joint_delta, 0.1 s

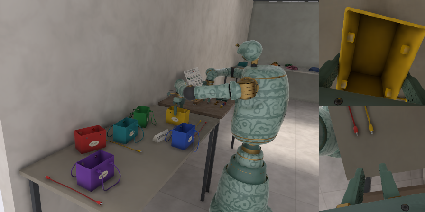R joints 91 52 -85 125 -122 100 130, 398 -168 162, 0 16 -99, 100 4 0, 26. L joints 86 14 -87 75 -136 106 25, 542 54 89, 0 1 -100, -3 -100 -1, 89. Torso joints 304. Base. Camera -103 1630 688, 43 -85 -31, -88 -47 6

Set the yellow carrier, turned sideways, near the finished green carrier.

R501500500499501500499500 L497497496494499499498521 B500500500
